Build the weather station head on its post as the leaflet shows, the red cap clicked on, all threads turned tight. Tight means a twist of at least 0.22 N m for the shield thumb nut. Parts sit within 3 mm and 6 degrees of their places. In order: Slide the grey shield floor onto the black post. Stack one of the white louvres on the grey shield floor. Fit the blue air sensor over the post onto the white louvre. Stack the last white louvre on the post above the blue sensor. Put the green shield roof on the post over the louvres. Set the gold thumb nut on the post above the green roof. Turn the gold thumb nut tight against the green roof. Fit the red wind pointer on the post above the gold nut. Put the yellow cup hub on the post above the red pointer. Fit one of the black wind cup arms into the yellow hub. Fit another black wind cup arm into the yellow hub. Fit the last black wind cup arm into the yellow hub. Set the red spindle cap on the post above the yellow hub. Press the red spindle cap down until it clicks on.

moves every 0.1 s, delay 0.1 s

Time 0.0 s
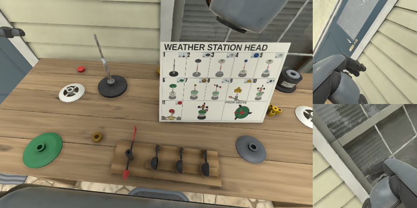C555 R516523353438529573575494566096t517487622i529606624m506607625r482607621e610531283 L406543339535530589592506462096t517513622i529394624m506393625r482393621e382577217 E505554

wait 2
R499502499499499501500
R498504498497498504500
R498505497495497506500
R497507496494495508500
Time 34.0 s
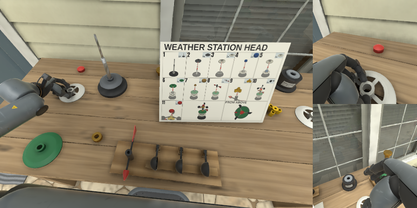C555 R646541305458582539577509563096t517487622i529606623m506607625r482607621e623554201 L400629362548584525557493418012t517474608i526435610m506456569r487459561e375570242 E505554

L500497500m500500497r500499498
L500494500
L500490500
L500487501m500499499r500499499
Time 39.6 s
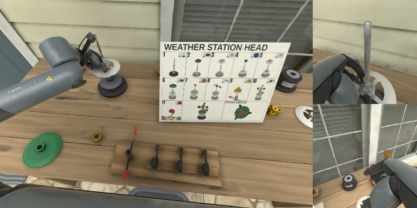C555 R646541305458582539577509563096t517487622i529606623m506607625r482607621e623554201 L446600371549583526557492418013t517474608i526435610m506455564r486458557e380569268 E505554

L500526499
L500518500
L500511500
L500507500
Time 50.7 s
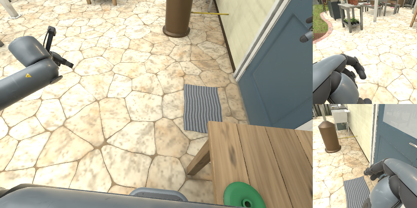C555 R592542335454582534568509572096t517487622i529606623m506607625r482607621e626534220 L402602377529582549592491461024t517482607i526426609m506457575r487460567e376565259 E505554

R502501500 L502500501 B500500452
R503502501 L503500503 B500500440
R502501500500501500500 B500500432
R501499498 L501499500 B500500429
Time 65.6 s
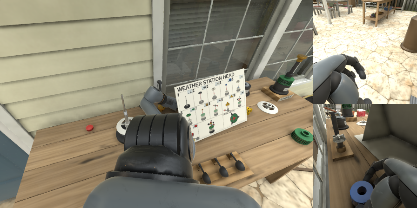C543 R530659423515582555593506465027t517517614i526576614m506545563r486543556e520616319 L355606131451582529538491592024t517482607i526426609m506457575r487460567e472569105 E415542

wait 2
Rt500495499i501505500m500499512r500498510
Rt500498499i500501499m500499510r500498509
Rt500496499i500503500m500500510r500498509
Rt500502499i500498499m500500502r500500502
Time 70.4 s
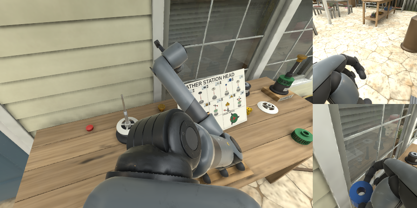C543 R514594412457582538573506568023t517519608i526572608m506545564r486543556e552602309 L355606131451582529538491592024t517482607i526426609m506457575r487460567e472569105 E415542

R495473485500481500500
R494473485500481500500
R494473484499482500500
R494473484499482500500
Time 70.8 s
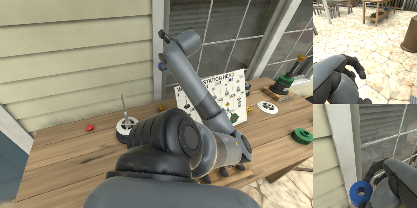C543 R511580405447582523547506588023t517519608i526572608m506545564r486543556e556597308 L355606131451582529538491592024t517482607i526426609m506457575r487460567e472569105 E415542

R493473484500481500500
R493473485500481500500
R493473486500481501500
R493473487499482501500
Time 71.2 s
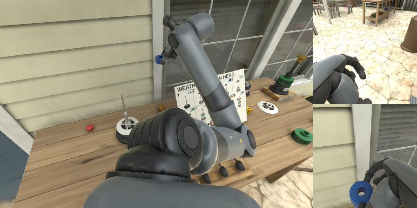C543 R508570398444582509525506597023t517519608i526572608m506545564r486543556e559592312 L355606131451582529538491592024t517482607i526426609m506457575r487460567e472569105 E415542

R495479490499487500500
R497490496500494500500
hold
hold
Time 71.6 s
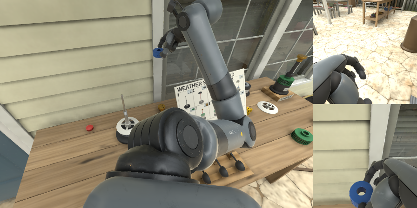C543 R505560393443582496502507600023t517519608i526572608m506545564r486543556e559588317 L355606131451582529538491592024t517482607i526426609m506457575r487460567e472569105 E415542

R501500500
B496500498
B485500491
B471501480
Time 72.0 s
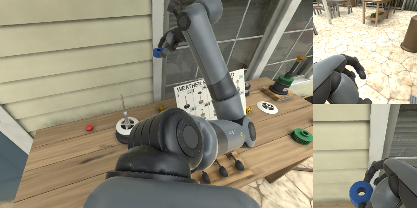C543 R505560393443582496502507600023t517519608i526572608m506545564r486543556e559588316 L355606131451582529538491592024t517482607i526426609m506457575r487460567e473569105 E415542

R506499500 L504497500 B457501470
L505496501 B447502465
R505500500 B443502463
B444502463
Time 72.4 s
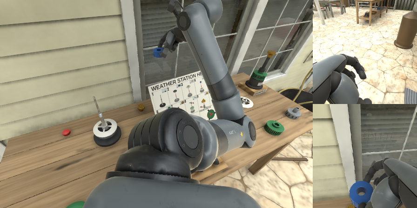C543 R505560393443582496503507600023t517519608i526572608m506545564r486543556e554588317 L355606131451582529538491592024t517482607i526426609m506457575r487460567e471569105 E415542

B450502468
B460501476
B474501485
R495500500 L498502499 B489500494
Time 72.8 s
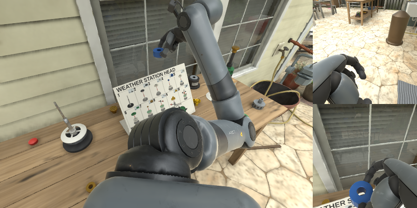C543 R505560393442582496502507600023t516519608i526572608m506545564r486543556e556588317 L354605131450582529538491592024t517482607i526426609m506457575r487460567e470569105 E415542

Rt502508498i499493499 B499500495
B501500488
B501500475
R504500500 L501498501 B500500463
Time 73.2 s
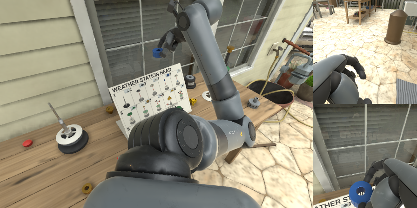C543 R505560393443582496502507600023t517519608i526573609m506545564r486543556e559588317 L355607131451582529538491592024t517482607i526426609m506457575r487460567e475569105 E415542

R505500501 B500500455
R502500501 B500500448
L499501501 B500500442
B500500435
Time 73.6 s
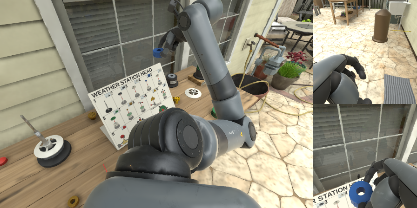C543 R506560393443582496502507600023t517519608i526573609m506545564r486543556e557588317 L355606131451582529538491592024t517482607i526426609m506457575r487460567e475569104 E415542

L500500501 B500500429
R502500500 B500500424
B500500421
B500500419
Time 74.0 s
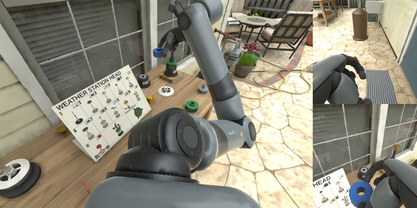C543 R506560393443582496502507600023t517519608i526573609m506545564r486543556e556588318 L355606132451582529539491592024t517482607i526426609m506457575r487460567e475570104 E415542

B500500418
R501500500 B500500418
L500499500 B500500420
B500500423
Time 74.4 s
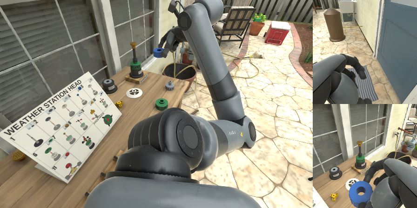C543 R506560393443582496502507600023t517519608i526573609m506545564r486543556e559588316 L355606132451582529538491592024t517482607i526426609m506457575r487460567e472570105 E415542

L500500500 B500500427
B500500433
R499499500 B500500439
B500500446
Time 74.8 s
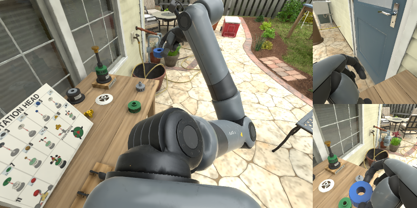C543 R506560393443582496502507600023t517519608i526573609m506545564r486543556e557588317 L355606132451582529538491592024t517482607i526426609m506457575r487460567e475570105 E415542

L501500499 B500500453
B500500462
R499500499 B500500472
L500500499 B500500482
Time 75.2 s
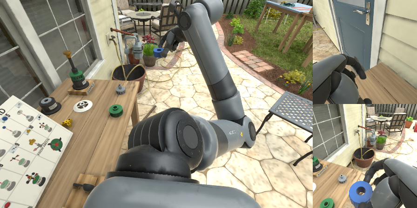C543 R506560393443582496502507600023t517519608i526573609m506545564r486543556e559588316 L355606131451582529538491592024t517482607i526426609m506457575r487460567e472570105 E415542

B500500492
R499500500 L501500498
hold
hold
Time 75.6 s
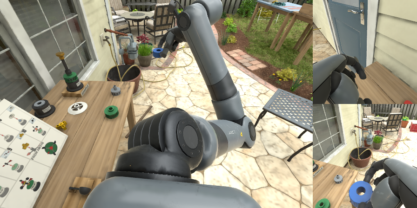C543 R505560393443582496502507600023t517519608i526573609m506545564r486543556e559588316 L355606131451582529538491592024t517482607i526426609m506457575r487460567e472569105 E415542

R500499500
hold
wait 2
E507500
E526500
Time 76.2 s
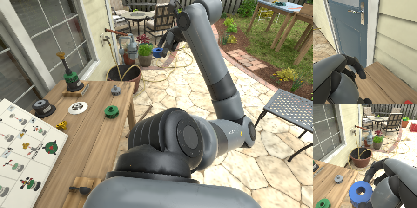C543 R505560393443582496503507600023t517519608i526573609m506545564r486543556e559588317 L355606131451582529539491592024t517482607i526426609m506457575r487460567e472569105 E415542

E554501
E584501
E611501
E634502
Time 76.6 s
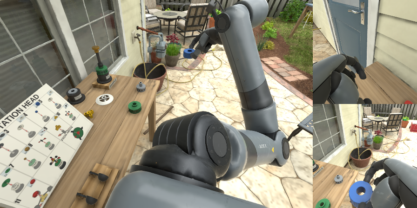C543 R545560387443582510527507596023t517519608i526573609m506545564r486543556e578588300 L336606169459582540560491580024t517482607i526426609m506457575r487460567e443569116 E429542

E652502
E663502
E667502
E663502
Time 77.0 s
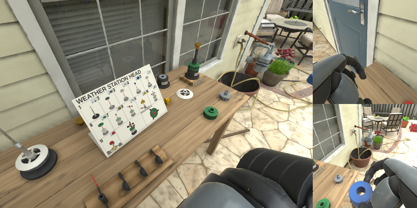C543 R622560339457582538574507567023t517519608i526573609m506545564r486543556e604588248 L329606266487582555593491536024t517482607i526426609m506457575r487460567e392569164 E461543

E652502
E634502
E610501
E582501
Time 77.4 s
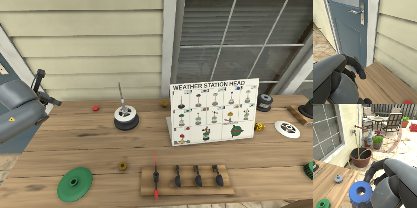C544 R664560239491582557600507506023t517519608i526573609m506545564r486543556e593588179 L390606365524582552595491470024t517482607i526426609m506457575r487460567e374569246 E500543

E550501
hold
hold
hold
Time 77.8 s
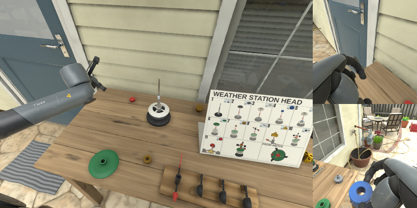C544 R660560192507582557597507478023t517519608i526573609m506545564r486543556e574588155 L433606391538582543582491444024t517482607i526426609m506457575r487460567e384569281 E517544

hold
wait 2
R495501507500498500500
R490504516500496500500
R487508526500493500500
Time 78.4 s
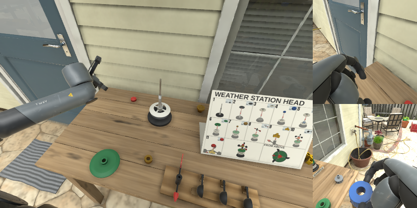C544 R659560192507582557597507478023t517519608i526573609m506545564r486543556e574588155 L434605392538582542582491444024t517482607i526426609m506457575r487460567e385569282 E517544

R485512534500491500500
R489518542500488500500
R495522546500486500500
R500524548500485500500t503508498i499492497
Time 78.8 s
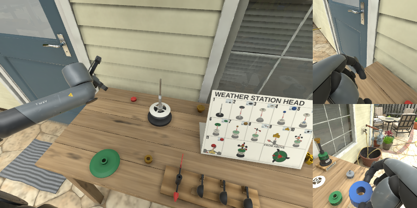C544 R653565207500582557599506491023t517519608i526573609m506545564r486543556e573592157 L434606392538582542582491444024t517482607i526426609m506457575r487460567e385569282 E517544

R504523549501485500500
R504521550501486500500
R503519551500487500500
R501517551500488500500
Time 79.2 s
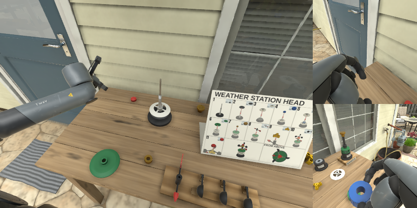C544 R654575228487582556599507514023t518519608i526572609m506545564r486543556e578596162 L434605392538582542582491444024t517482607i526426609m506457575r487460567e385569282 E517544

R499515552500489500500
R496513553500489500500
R494512553500490500500
R490511552501491499500
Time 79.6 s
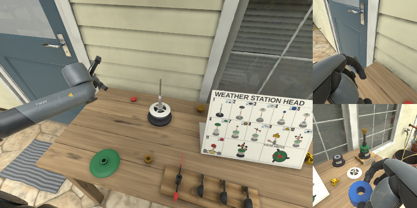C544 R653581248478582553595507529023t518519608i526572609m506545564r486543556e588596167 L434605392538582542582491444024t517482607i526426609m506457575r487460567e385569282 E517544

R487509552501491499500
R484508551500491500500
R482507550500492500500e522493517
R479506549501493500500e521493517
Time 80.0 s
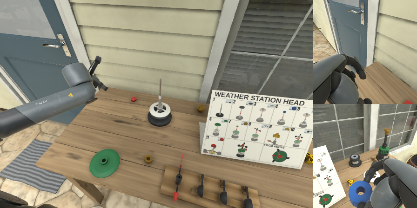C544 R648586271471582549590507543023t518519608i526572609m506545564r486543556e598595175 L434605392538582542582491444024t517482607i526426609m506457575r487460567e385569282 E517544

R476505548501493500500
R473504547500493500500
R471503546500494500500
R469502544501494500500t500508498
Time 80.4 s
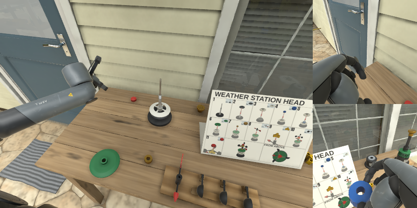C544 R637589295464582545584507554023t518519608i526572609m506545564r486543556e607591184 L434605392538582542582491444024t517482607i526426609m506457575r487460567e385569282 E517544

R467501542501494500500
R465501540500494500500
R463500540501495500500
R462499539501495500500
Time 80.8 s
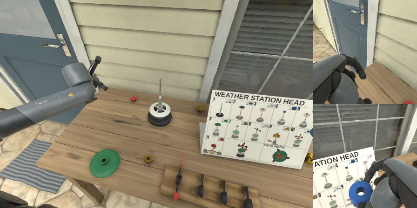C544 R622590314460582541578507562023t517519608i526572609m506545564r486543556e615588196 L434605392538582542582491444024t517482607i526426609m506457575r487460567e385569282 E517544

R461499537501495500500
R460498535500495500500
R458497535500496500500
R457497534501496500500
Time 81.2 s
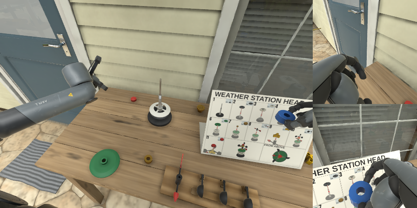C544 R605590330457582538573507568023t517519608i526572609m506545564r486543556e620586211 L434605392538582542582491444024t517482607i526426609m506457575r487460567e385569282 E517544

R456497532501496501500
R456496531500496501500
R455495530500496500500
R454494529501496500500
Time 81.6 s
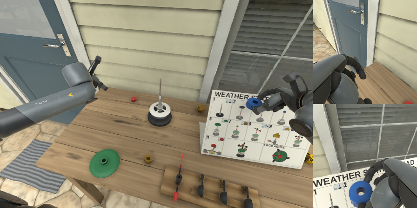C544 R586589344455582535569507572023t517519608i526572609m506545564r486543556e620586231 L434605392538582542582491444024t517482607i526426609m506457575r487460567e385569282 E517544

R454494528501496500500e486499542
R454494528501496500500
R454494527500496500500
R453494526500496501500
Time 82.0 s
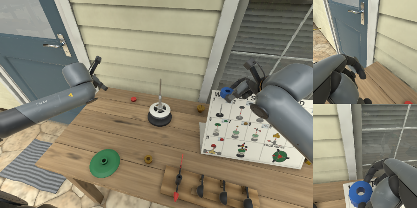C544 R568587355453582533564506576023t517519608i526572609m506545564r486543556e613586250 L434606392538582542582491444024t517482607i526426609m506457575r487460567e385569282 E517544

R453493526501496500500
R453492526501495500500
R453492526501495500500e474488535
R453493526500496500500
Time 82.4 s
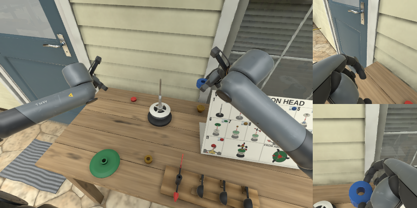C544 R545584368451582529559507581023t517519608i526572609m506545564r486543556e602585268 L434606392538582542582491444024t517482607i526426609m506457575r487460567e385569282 E517544

R454493526500495501500
R454493526501494501500
R455494526501494500500
R460497523501494500500
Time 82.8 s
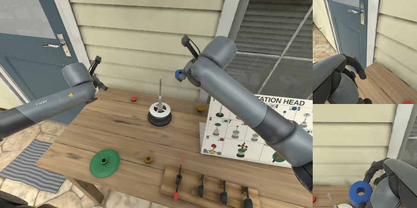C544 R527581378449582525553507585023t517519608i526572609m506545564r486543556e589579281 L434606392538582542582491444024t517482607i526426609m506457575r487460567e385569282 E517544

R466501520501493501500e476487515
R475508516500493501500
R485514511500493501500
R493519506501495501500
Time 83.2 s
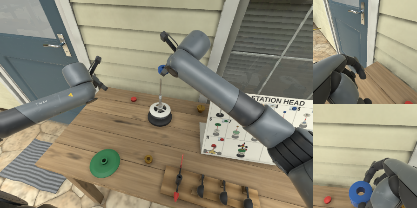C544 R510581388447582520544507590023t517519608i526572609m506545564r486543556e577573289 L434606392538582542582491444024t517482607i526426609m506457575r487460567e385569282 E517544

R499519502
R501512500
R501504499
hold
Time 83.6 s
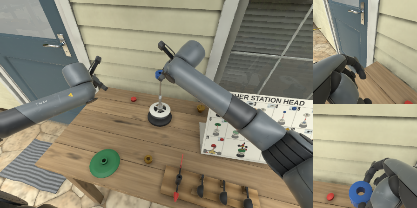C544 R506588390445582518539506592023t517519608i526572609m506545564r486543556e575576288 L434606392538582542582491444024t517482607i526426609m506457575r487460567e385569282 E517544

hold
hold
R501503502498500502500
R501508503497500504500
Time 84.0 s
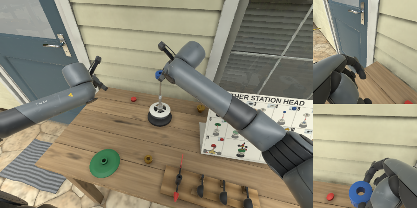C544 R507589390445582518539506592023t517519608i526572609m506545564r486543556e576576288 L434606392538582542582491444024t517482607i526426609m506457575r487460567e385569282 E517544

R501516502
R501524500
R500531500
R500535500
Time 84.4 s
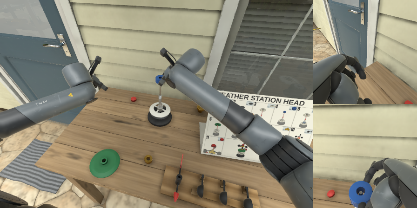C544 R507597390442580515538510592023t517519608i526572609m506545564r486543556e575579287 L434606392538582542582491444024t517482607i526426609m506457575r487460567e385569282 E517544

R500535500
R500532499e500511495
R501523499
R501514500
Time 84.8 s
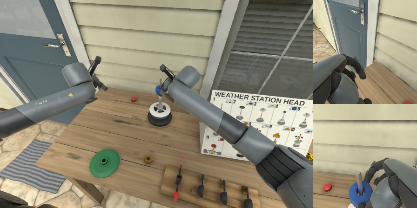C544 R507610390442580515538510592023t517519608i526572609m506545564r486543556e574585284 L434606392538582542582491444024t517482607i526426609m506457575r487460567e385569282 E517544

R500508500
R500506500
R500505500
R500505499
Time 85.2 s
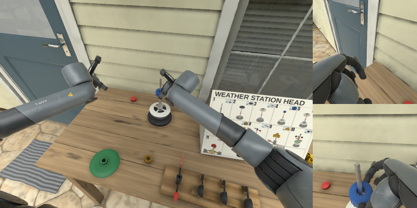C544 R507615391442580516539510592023t517519608i526572609m506545564r486543556e574586284 L434605392538582542582491444024t517482607i526426609m506457575r487460567e385569282 E517544

hold
hold
hold
hold
R500506500
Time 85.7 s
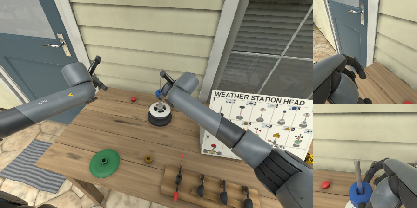C544 R507616390442580516539510592023t517519608i526572609m506545564r486543556e574587283 L434605392538582542582491444024t517482607i526426609m506457575r487460567e385569282 E517544

R500514500
R500524500
R500530500
R500532500
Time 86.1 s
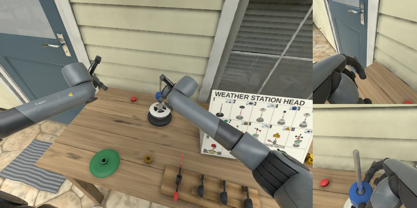C544 R507622391442580516539510592023t517519608i526572609m506545564r486543556e573589282 L434605392538582542582491444024t517482607i526426609m506457575r487460567e385569282 E517544

R501528500
R501520499
R500512499
R500508500
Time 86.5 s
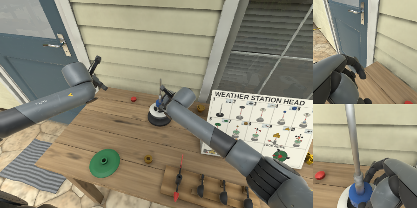C544 R507634390442580515539510592023t517519608i526572609m506545564r486543556e570593280 L434605392538582542582491444024t517482607i526426609m506457575r487460567e385569282 E517544

R500506500e500498500
R500503500
hold
hold
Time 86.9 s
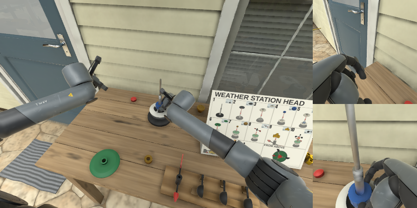C544 R507637391442580516539510592023t517519608i526572609m506545564r486543556e569593280 L434606392538582542582491444024t517482607i526426609m506457575r487460567e385569282 E517544

hold
hold
E498500
E481500
E452501
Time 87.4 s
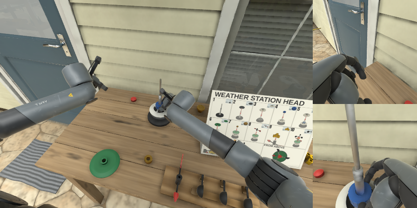C544 R506637391442580516539510592023t517519608i526572609m506545564r486543556e569593281 L434606392538582542582491444024t517482607i526426609m506457575r487460567e385569282 E517544

E419501
E397502
E395502
E413502
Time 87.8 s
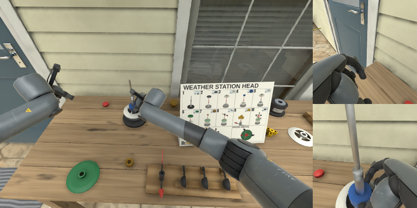C544 R462637386440580499512510599023t517519608i526572609m506545564r486543556e553593298 L392606367525582551594491469024t517482607i526426609m506457575r487460567e375569248 E501544

E446501
hold
hold
hold
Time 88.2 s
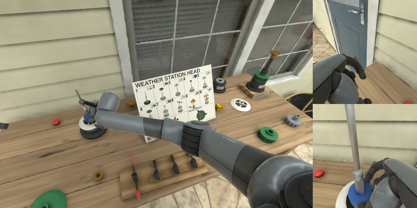C545 R419636369443580482483510598023t517519608i526572609m506545564r486543556e531593310 L357605330509582556600491497024t517482607i526426609m506457575r487460567e375569211 E484544

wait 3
Rt501505498i499495498
Rt501502500i500498500
Rt500499500i500501500
Rt500498500i500501500
